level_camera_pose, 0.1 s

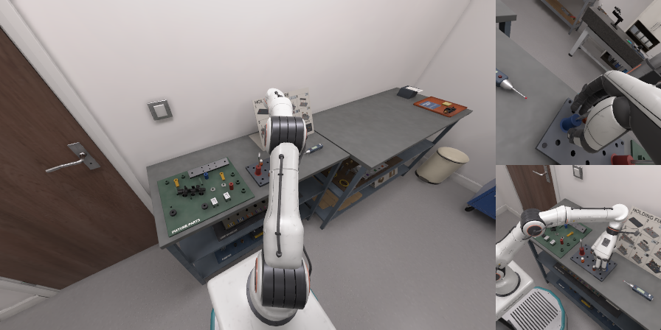R 213 588 674, -1 100 -1, 56 0 -83, 37, tips 18 37 176, 34 94 178, 9 96 177, -14 59 84, -31 58 76. Base. Head -28 45. Camera 658, 0 70 71, 100 0 0
R553647419499600499556500417037t500500500i500500500m500500500r500500500l500500500 B500500500 E500500

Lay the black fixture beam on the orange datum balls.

R553646418499600499576500436041t503498500i500502500m500501500r500499506l501499505
